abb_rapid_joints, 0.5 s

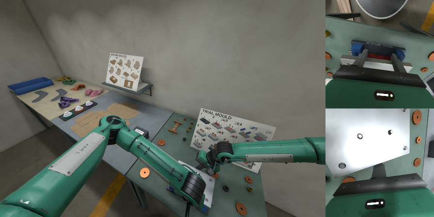R joints 89 58 -124 124 -106 36 -84, 433 -191 89, 8 44 -89, 46 78 43, 0. L joints 77 -3 -111 116 61 -79 95, 303 -116 88, 12 -7 -99, 50 86 1, 70. Torso joints 712. Base. Camera 143 -3 718, 81 -1 -59, -1 -100 0
T_ROB_R: MoveAbsJ [89.1,58.5,-124.3,124.4,-106.1,35.6,-84.0], vmax, fine, tool0;
T_ROB_R: g_MoveTo 0.0;
T_ROB_L: MoveAbsJ [77.4,-3.0,-110.8,116.2,61.1,-79.2,95.1], vmax, fine, tool0;
T_ROB_L: g_MoveTo 70.5;
Set_torso [712.0];
Set_base [0.0,0.0,0.0];

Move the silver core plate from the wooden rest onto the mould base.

T_ROB_R: MoveAbsJ [88.1,58.1,-124.6,124.6,-105.2,34.6,-85.1], vmax, fine, tool0;
T_ROB_L: MoveAbsJ [77.6,-3.4,-110.9,115.2,60.0,-79.3,94.9], vmax, fine, tool0;
T_ROB_L: g_MoveTo 69.9;
